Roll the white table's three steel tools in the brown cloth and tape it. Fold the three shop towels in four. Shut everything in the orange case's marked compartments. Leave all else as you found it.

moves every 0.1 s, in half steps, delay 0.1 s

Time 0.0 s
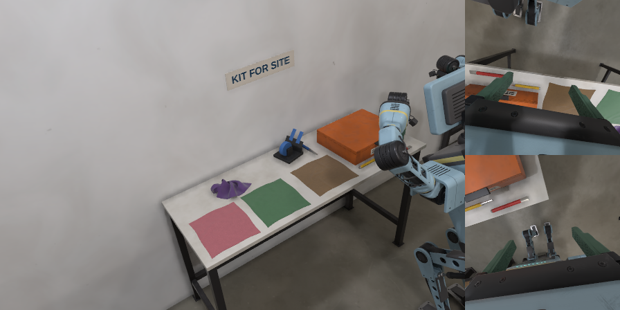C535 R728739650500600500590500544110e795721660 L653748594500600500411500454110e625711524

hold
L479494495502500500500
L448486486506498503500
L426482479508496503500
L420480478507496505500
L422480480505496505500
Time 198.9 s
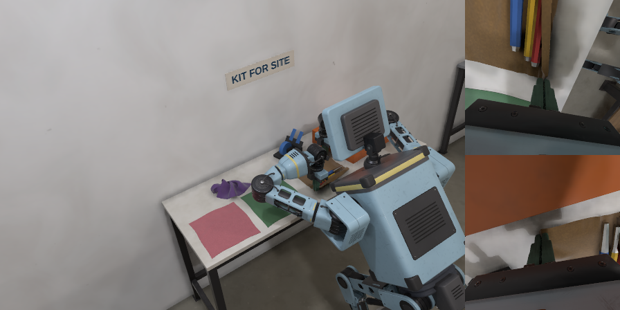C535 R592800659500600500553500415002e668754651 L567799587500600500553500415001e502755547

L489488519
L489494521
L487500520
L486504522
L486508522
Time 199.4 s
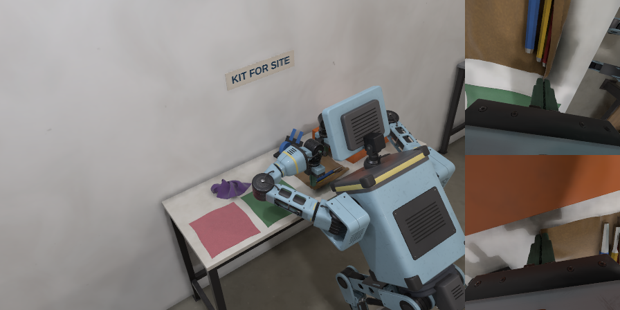C535 R592800659500600500553500415002e668754651 L563796593500600499553499415001e503755548

L488512523
L489514519
L489514517
L492510511e498500498
L497506508
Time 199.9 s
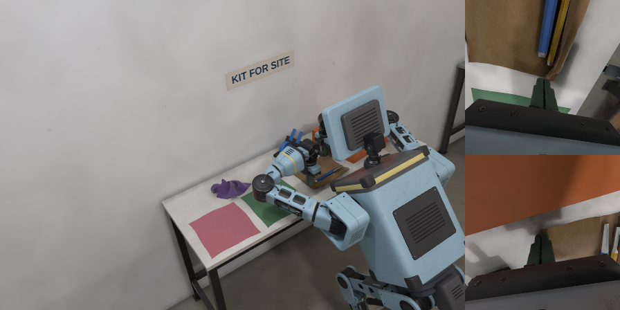C535 R592800659500600500553500415002e668754651 L560799598500600499553499415001e503757549

hold
hold
hold
hold
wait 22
L497504506
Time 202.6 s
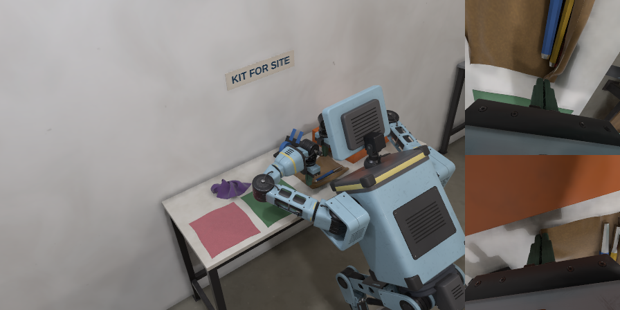C535 R592800659500600500553500415002e668753651 L560800598500600499553500415001e503756549

L495506509500500500514
L497504508500500500508
L497502504500500500510
L500500502
L497500504
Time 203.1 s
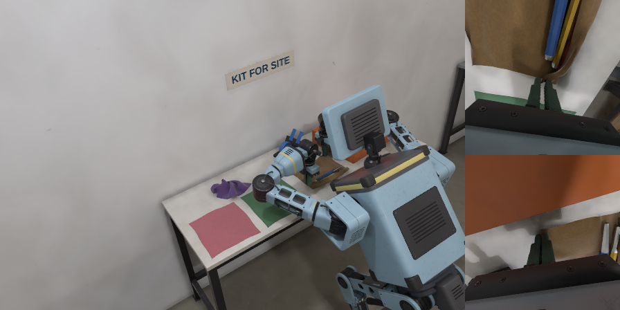C535 R592800659500600500553500415002e668753651 L559801600500600499553500415015e503757550

hold
hold
hold
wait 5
L490486502
L477472507
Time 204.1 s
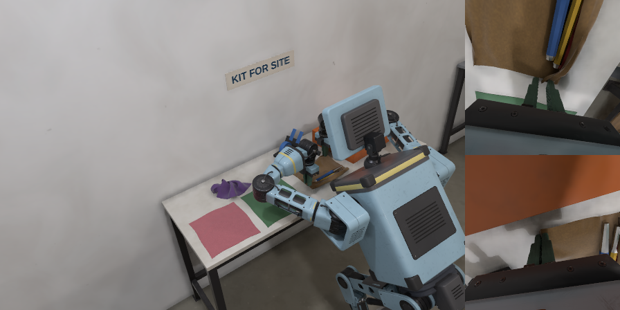C535 R592800659500600500553500415002e668753651 L558800601500600499553500415016e503757549

L473468516
L478472527
L483478534
L485484534
L490490525500500500500
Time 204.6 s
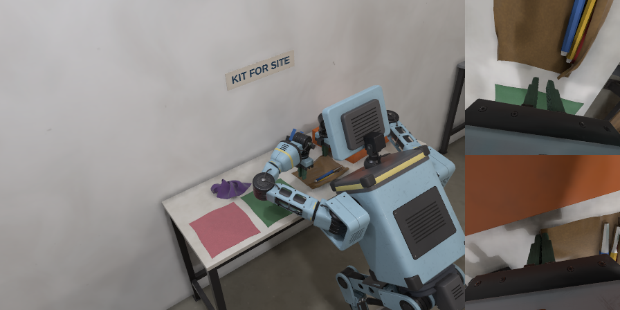C535 R592800659500600500553500415002e668753651 L552793606500600499553500415016e504754550

L494492515
hold
hold
hold
hold
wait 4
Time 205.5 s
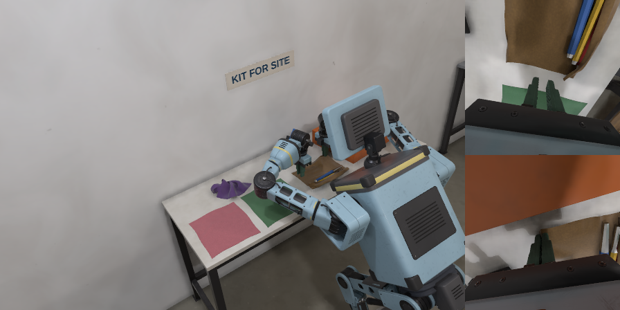C535 R592800659500600500553500415002e668753651 L551792609500600499553500415016e505754551

L490502529
L479502556
L478506565
L478508563
L481512558500500500500
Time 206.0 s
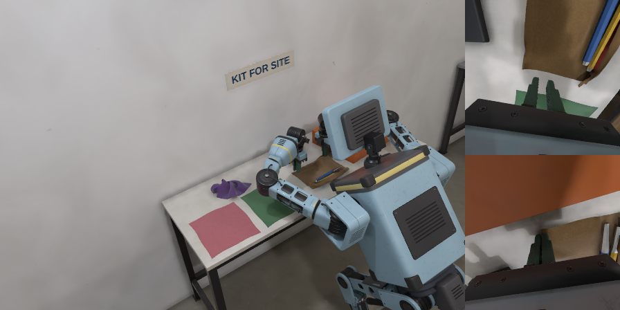C535 R592800659500600500553500415002e668753651 L547793620500600499553500415016e508755556

L487514549
L491514535
L495510521e509498509
L497504510
L499500504
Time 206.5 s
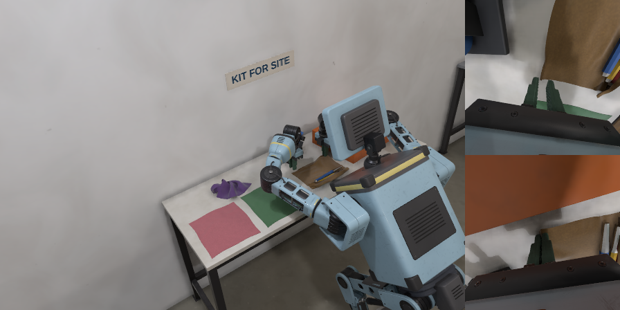C535 R592801659500600500553500415002e668754651 L544796630500600499553499415016e513756562

hold
hold
hold
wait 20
L504522503
L508542503
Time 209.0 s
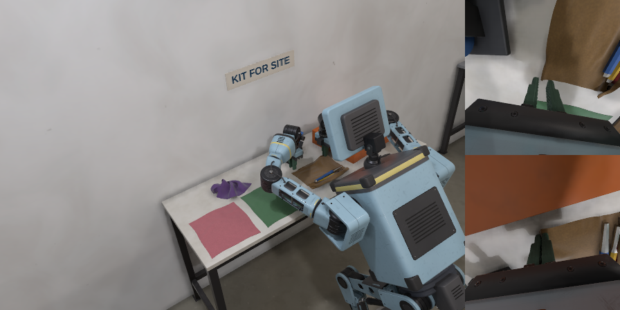C535 R592800659500600500553500415002e668754651 L544797630500600500553500415016e513756563

L506544503
L502530500
L500516500
hold
L500500500
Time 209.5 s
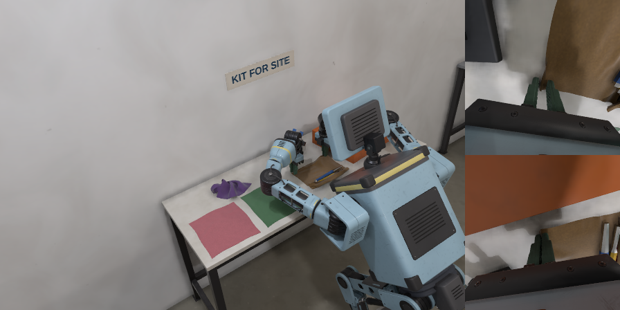C535 R592800659500600500553500415002e668754651 L545804631499600499553500415016e512760563

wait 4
L500502500
L500504500
L500506500
L500506500500500500497
hold
L503506496500500500484
L503506494
L503506494
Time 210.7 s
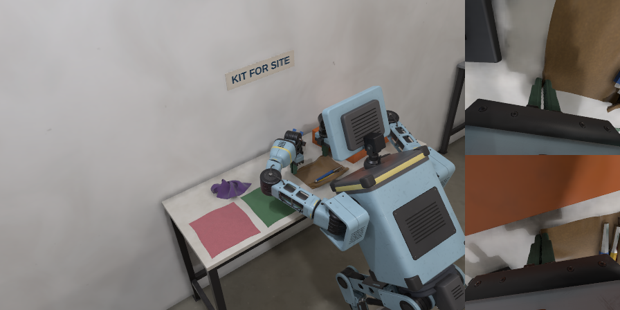C535 R592800659500600500553500415002e668754651 L545804630500600500553500415002e512760563

L503506494
hold
L500504498
L500504498
hold
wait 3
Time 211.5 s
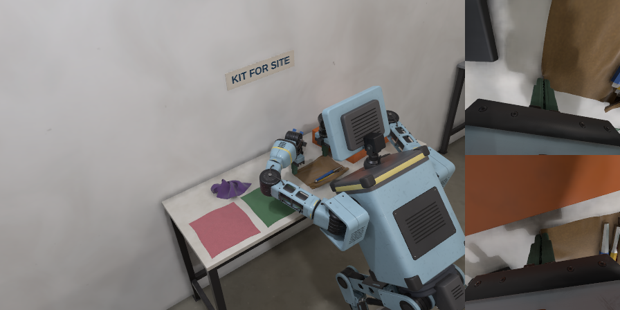C535 R592800659500600500553500415002e668754651 L545804629500600500553500415001e512760562

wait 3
R505490491 L503482490
R511476479 L509460483
R516462472 L514442476500500498500
R519454467 L519442469
R524450463e509484497 L522442463e497450481
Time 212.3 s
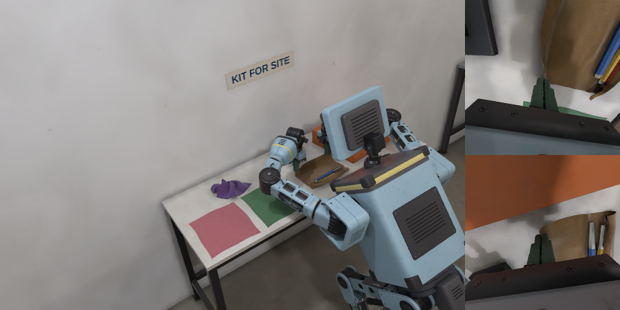C535 R595793653500600500553500415002e672750651 L548794624501600500553500415001e511755560

R527448458e521470493 L525446457e497442477
R532450452 L528448452
R532452446 L530454448
R533466444 L533466444
R535474445 L535472443
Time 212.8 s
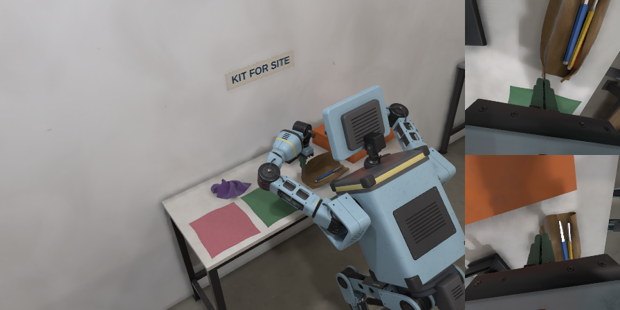C535 R603781642500600500553501415002e677744649 L556782613501600500553499415001e510746555

R535484445 L533484444500502502500
R535494445 L533494444
R532504446e521488495 L532504446
R530512450 L530512450
R530520452 L527520454e494494487
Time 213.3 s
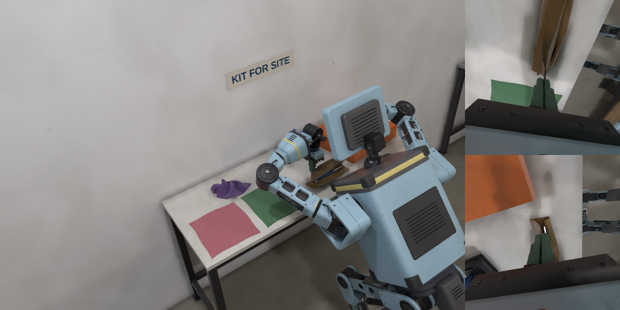C535 R613780626500600500553500415002e685741648 L566780597500600500553500415001e508743550

R527524458 L524526459e494498489
R522524465 L522524465
R517524470 L517524470
R511518479 L511518481
R508512489 L508512489
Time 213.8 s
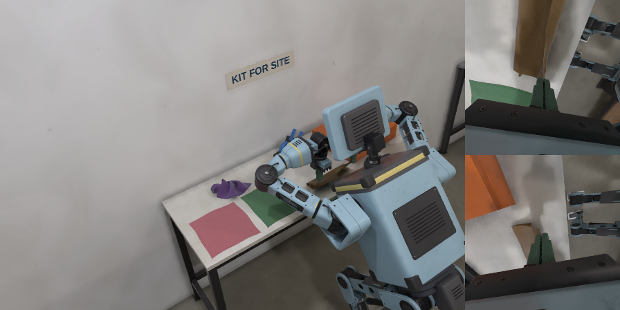C535 R618785617500600500553500415002e687742649 L571786588500600499553499415001e507743549

hold
R502502498
R500500498 L500500500
hold
hold
hold
